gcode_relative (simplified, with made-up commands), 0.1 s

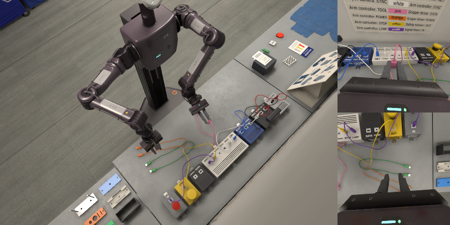R 514 -409 212, 25 0 -97, 0 -100 0, 26. L 572 -67 163, 91 -13 -40, -15 -99 0, 15. Base. Camera 946 -539 1438, -40 24 -88, 67 74 -10

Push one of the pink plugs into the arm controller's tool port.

T1 G91 G1 X-0.1 Y0.3 Z0.2
T2 G91 G1 X24.7 Y-4.6 Z-6.1 A0.0 B0.0 C0.6 S0.0
